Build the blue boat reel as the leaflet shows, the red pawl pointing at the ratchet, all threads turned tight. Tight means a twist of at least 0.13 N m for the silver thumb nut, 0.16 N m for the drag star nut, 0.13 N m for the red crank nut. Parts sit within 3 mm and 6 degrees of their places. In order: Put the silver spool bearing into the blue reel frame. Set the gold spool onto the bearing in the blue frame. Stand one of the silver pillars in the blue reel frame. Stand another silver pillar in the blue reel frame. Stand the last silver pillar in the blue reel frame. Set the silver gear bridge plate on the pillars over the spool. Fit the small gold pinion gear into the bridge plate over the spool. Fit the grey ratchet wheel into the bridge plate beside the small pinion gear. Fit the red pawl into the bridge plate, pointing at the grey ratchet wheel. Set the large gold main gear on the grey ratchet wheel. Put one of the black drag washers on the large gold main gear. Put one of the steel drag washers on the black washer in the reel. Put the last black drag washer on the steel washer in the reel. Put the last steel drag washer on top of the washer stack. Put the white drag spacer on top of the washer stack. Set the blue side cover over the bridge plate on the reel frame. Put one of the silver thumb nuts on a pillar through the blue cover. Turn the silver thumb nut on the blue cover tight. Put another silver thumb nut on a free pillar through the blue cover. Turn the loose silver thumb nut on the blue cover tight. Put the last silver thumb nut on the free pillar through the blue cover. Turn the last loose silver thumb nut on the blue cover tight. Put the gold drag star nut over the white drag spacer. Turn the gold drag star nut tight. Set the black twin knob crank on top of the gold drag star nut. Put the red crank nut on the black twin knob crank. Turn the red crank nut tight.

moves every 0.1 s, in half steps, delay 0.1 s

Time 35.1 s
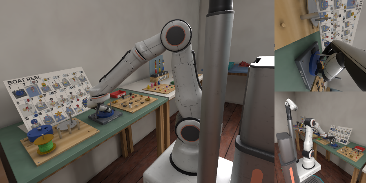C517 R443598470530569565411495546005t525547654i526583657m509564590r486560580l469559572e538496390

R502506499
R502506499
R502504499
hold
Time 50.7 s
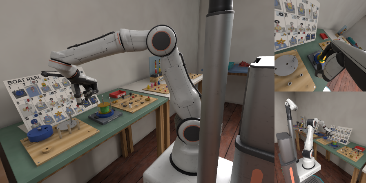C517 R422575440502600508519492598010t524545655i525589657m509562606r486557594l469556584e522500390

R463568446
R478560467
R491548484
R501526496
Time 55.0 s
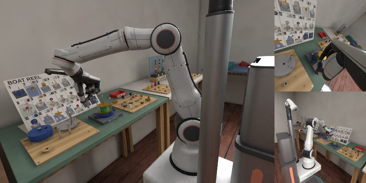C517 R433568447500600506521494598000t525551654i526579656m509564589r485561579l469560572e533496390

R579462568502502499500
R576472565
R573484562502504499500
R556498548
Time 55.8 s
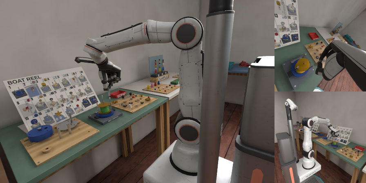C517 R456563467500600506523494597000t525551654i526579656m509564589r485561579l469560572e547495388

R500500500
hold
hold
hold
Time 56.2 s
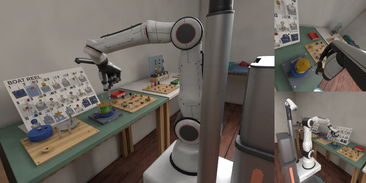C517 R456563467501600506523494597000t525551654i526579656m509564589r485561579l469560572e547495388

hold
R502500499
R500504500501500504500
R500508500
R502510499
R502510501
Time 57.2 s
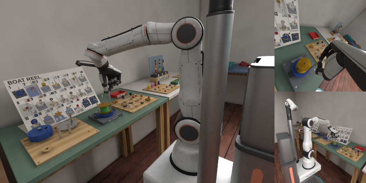C517 R455567467499600507524493597000t525551654i526579656m509564589r485561579l469560572e547495388

hold
R502516501
R502536501
R502548499
R502550499
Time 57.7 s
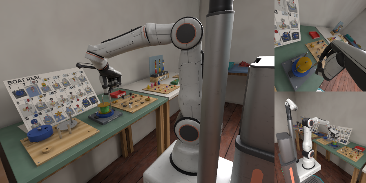C517 R456572467499600507524493597000t525551654i526579656m509564589r485561579l469560572e546495388

R502550499
R502552499
R502550499
R502546501
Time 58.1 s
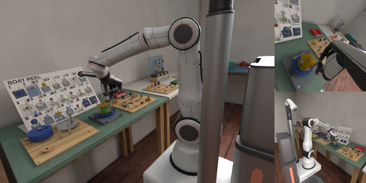C517 R456583467500600507524493597000t525551654i526579656m509564589r485561579l469560572e544495389

R502538501
R502524499t501504499i500497499
R502510499t500501500i500499500
Rt500499500i500501500
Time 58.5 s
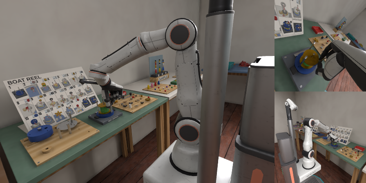C517 R456591467499600507524493597000t525551654i526579656m509564589r485561579l469560572e543495390

hold
Rt500498499i500502499
Rt500498500i500503500
Rt500495500i499506500m500499503r500499502l500499502
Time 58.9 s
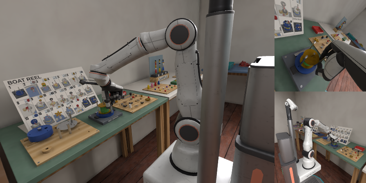C517 R456591467499600507524493597002t524549654i526581656m509564589r485561579l469560572e543495390

Rt500497500m500499508r501496504l501497506
Rt500499500i499504500m500499508r500498508l501498504
Rm499500509r500499505l501498507
Rt500500501m499499507r500500504l500500504
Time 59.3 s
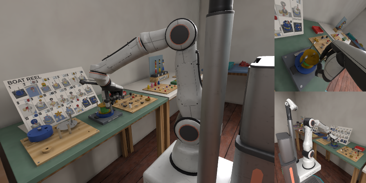C517 R456591467499600507524493597008t524546654i525587656m509563597r486558586l469557577e543495390

Rm500498506r500500503l500500504
Rm500499504r500500503l501500502
Rm500501503r500500503l501500502
Rm500501502r500500503
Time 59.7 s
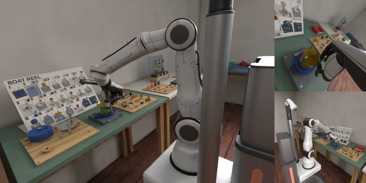C517 R456591467499600507524493597008t524546655i525588656m509561604r486558590l469557582e543495390

R502496499r500500503l501499502
R502484501
R501466502r500500502
R500442500
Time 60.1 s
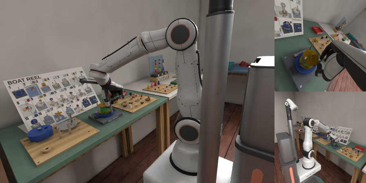C517 R456587467499600507524493597008t524546655i525588656m509561605r486557593l470556584e544495389

R501430498t500499500i500501500
R499432496500498500500
R491444492500494500500
R475458478500484500500
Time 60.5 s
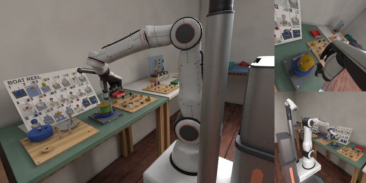C517 R454573466499600507522493597009t524545655i525589656m509562605r486557594l470556584e547495388

R457470461500474500500
R439484443499464498500
R428498436499456498500
R423510433500454500500
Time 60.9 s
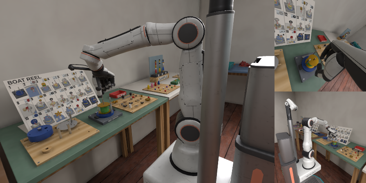C517 R442570455499600507496493600009t524545655i525589656m509562605r486557594l470556584e547495387

R425518431498454501500
R425524431498454501500
R426528435499454502500
R426534435499456502500
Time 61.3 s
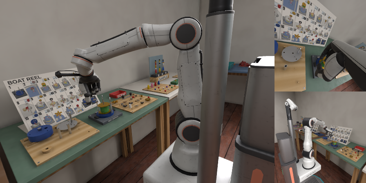C517 R425574441498600506463493593009t524545655i525589657m509562605r486557594l470556584e543495388

R428540436499456502500
R433546437499458502500
R441548445499464502500
R457544461499474502500
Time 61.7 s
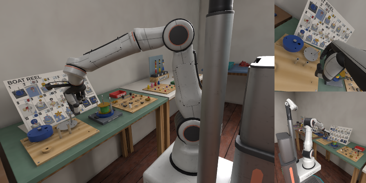C517 R410584427497600506437494577009t524545655i525589656m509562605r486557594l470556584e536496388

R477538478499484502500
R493522492
R500508500497498505500
hold
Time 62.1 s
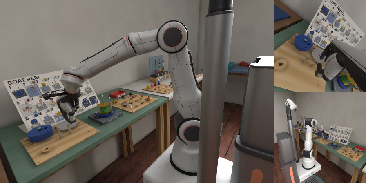C517 R406589424496600505431494572009t524545655i525589656m509562605r486557594l470556584e534496388

hold
hold
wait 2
R499514496
R496528493
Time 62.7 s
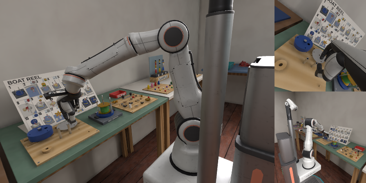C517 R406589424495600505431493572009t524545655i525589656m509562605r486557594l470556584e533496388

R498534494
R502528499500500500500
R502518501
R502504499500500500500
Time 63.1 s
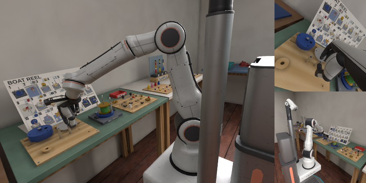C517 R406597423496600505431494572009t524545655i525589656m509562605r486557594l470556584e531497389

hold
R502496501t500503500i500497500
Rt500505500i500495500
Rt500505500
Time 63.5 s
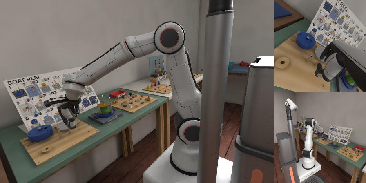C517 R406597423496600505431494572007t524546655i525588657m509562605r486557594l470556584e531497389

Ri501495500
Rt500502500i501495500
Rt500502500i501495500
R502498499t500503500i500495500
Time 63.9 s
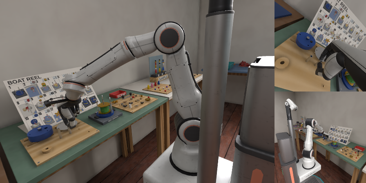C517 R406597423496600505431494572000t524550655i526582657m509562605r486557594l470556584e531497389

Rt500500499i500499499r500500499
Rt500503498i500497498m500500497r500500497l500500498
Rt501505496i501495496m500499495r500500496l501500496
Rt501505497r500500496l501501496
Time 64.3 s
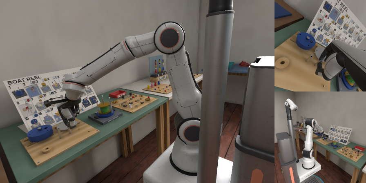C517 R406597423496600505431494573000t524551654i526580656m509562604r486557592l470556583e531497389

Rt501506498i501495498m500500495r500500496l501501496
Rm500500495r500500496l501501497
Rm500500496r500501496l500501497
Rm500500496r500501496l500501497
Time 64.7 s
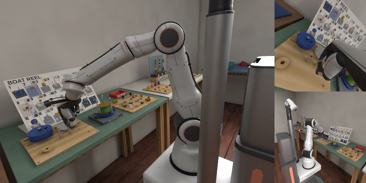C517 R406597423496600505431494572000t524552654i526580656m509561597r486557587l470557578e531497389

R502496501m500500496r500501496l500501497
R502484501m500500496r499501496l500501497
R503470503m500501496r499501497l500501497
R509454508
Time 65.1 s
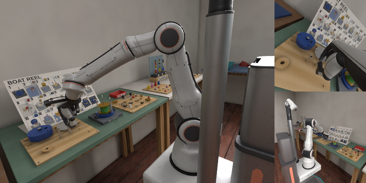C517 R406595423496600505431494572000t524552654i526580656m509561592r486559582l469559574e532497388

R518444518m500502498r500502498
R530434537
R541432552
R550434562
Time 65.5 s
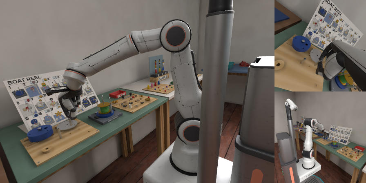C517 R410582429495600505431493572000t524552654i526580656m509563589r486560580l469559573e540495388

R553440565
R554442569
R556446569
R557452571
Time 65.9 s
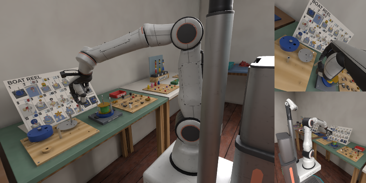C517 R421569443495600504431494572000t524552654i526580656m509563589r486560580l469559573e549495387

R557458571
R553468565
R546482555
R529498535
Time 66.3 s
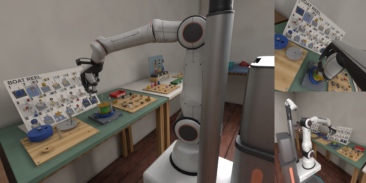C517 R433562457495600504431494572000t524552654i526580656m509563589r486560580l469559573e553495385

R517510520
hold
hold
hold
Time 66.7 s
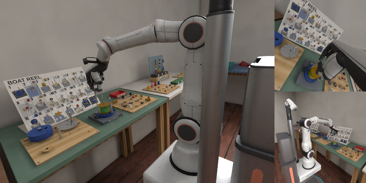C517 R436563461495600504431494572000t524552654i526580656m509563589r486560580l469559573e553495385

hold
hold
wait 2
R502502501
R502506501499500502500
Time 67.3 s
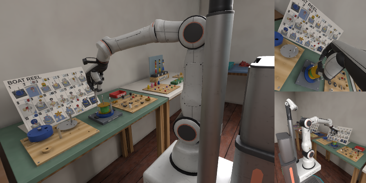C517 R435563461495600504431494572000t524552654i526580656m509563589r486560580l469559573e553495385

R502508499499500504500
R502508499
R502506499
R502508501
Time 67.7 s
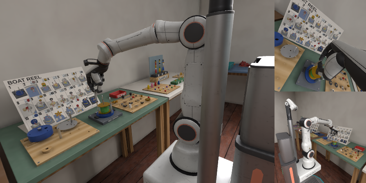C517 R435565461494600504431493572000t524552654i526580656m509563589r486560580l469559573e554495385

R502508501
R502510499
R502506499
hold
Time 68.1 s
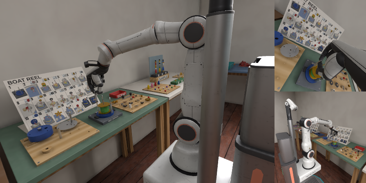C517 R436567461494600504431493572000t524552654i526580656m509563589r486560580l469559573e554495385

hold
R502522499
R502546499
R502562499
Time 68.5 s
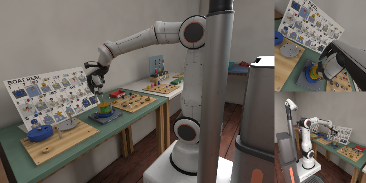C517 R436570461494600504431493572000t524552654i526580656m509563589r486560580l469559573e553495385

R500562500
R502562499
R502560501
R502552501
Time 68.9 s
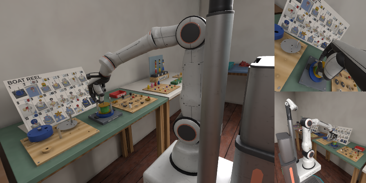C517 R436584461494600504431493572000t524552654i526580656m509563589r486560580l469559573e551495387

R502536499t502504498i501496498
R502516499t500501500i500499500
Rt500499500i500501500
Rt500499500i500501500
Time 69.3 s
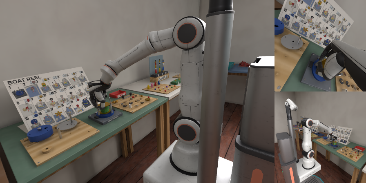C517 R436591461494600504431493572000t524551654i526580657m509563589r486560580l469559573e549495387

Rt500498500i500502500
Rt500498500i500502500
Rt500495500i499506500m500499502r500499502l500499502
Rt500497500m500499508r500496504l501498505
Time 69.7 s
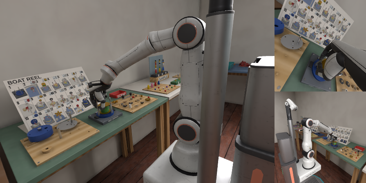C517 R436591461494600504431493572003t524549654i526583657m509563589r486560580l469559573e549495387

Rm500499508r500498508l500498504
Rm500500509r500499506l501498507
Rm499500508r500500504
Rt501500500m499500507r500500503l501499506
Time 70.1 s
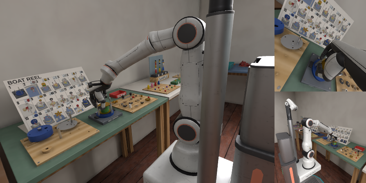C517 R436591461494600504431493572007t524546654i525587657m509562600r486557588l469556580e549495387

Rm500500503r500500503l500500503
Rm500500502r500500503l500500502
Rr500500503
R502496499r500500503l501500501
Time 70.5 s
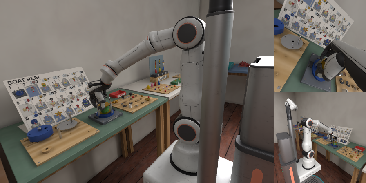C517 R436591461494600504431493572008t525546654i525588657m509562605r486557592l469556584e549495387

R500482500
R500464500
R502442501
R502428499t500499500i500501500
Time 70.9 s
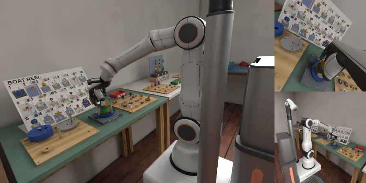C517 R436584461493600504431493572007t525546654i525588657m509562605r486557594l470556585e551495386

R499438496
R492456488
R476478468499496498500
R457490446500494500500
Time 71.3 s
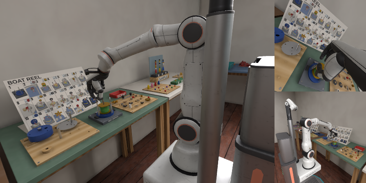C517 R433574458494600504431493572009t524545654i525589657m509562605r486557594l470556585e553495385

R443504429500492500500
R436514421499490498500
R433522416499490498500
R435526417500490500500
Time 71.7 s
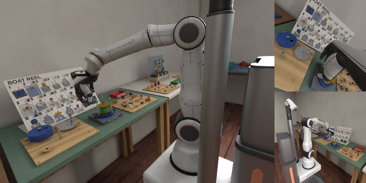C517 R419576442495600504426494567009t524545654i525589657m509562605r486557594l470556585e547495388

R435530417501490502500
R436532421498492501500
R439536422498492501500
R443536428498492501500
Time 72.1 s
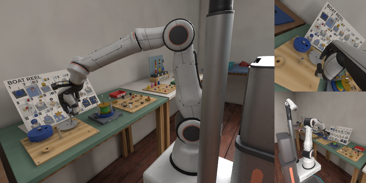C517 R405583424496600505422494562009t524545654i525589657m509562605r486557594l470556585e536496389

R455534442499492502500
R475526466
R491514484499498502500
hold
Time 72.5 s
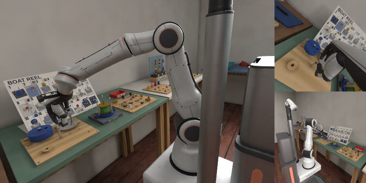C517 R398589415495600504420494560009t525545654i525589657m509562605r486557594l470556585e529497388

hold
hold
hold
hold
hold
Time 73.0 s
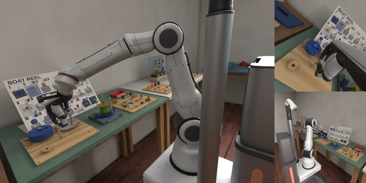C517 R398589415495600504420494560009t525545654i525589657m509562605r486557594l470556585e530497388

R499514498
R498528494
R499534496
R502526499
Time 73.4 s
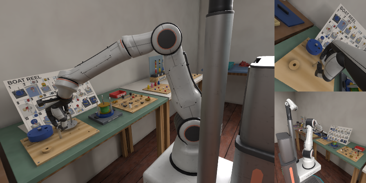C517 R397595414495600504420494560009t525545654i525589657m509562605r486557594l470556585e527498388

R502514501
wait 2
Rt500503500i500497500
Rt500505500i500495500
Ri500494500
